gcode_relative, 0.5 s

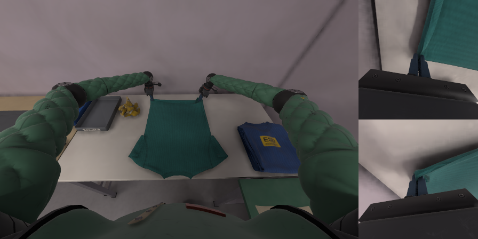R 965 -176 40, 0 34 -94, -100 -2 0, 3. L 978 241 38, 0 0 -100, -100 -2 0, 4. Base. Head 0 49. Camera 147 0 724, 65 0 -76, 0 -100 0

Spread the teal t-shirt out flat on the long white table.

T1 G91 G1 X-3.2 Y0.0 Z1.2 A0.3 B0.0 C0.0 S44.9
T2 G91 G1 X0.7 Y0.1 Z-1.9 A-0.1 B-0.1 C-0.5 S30.1
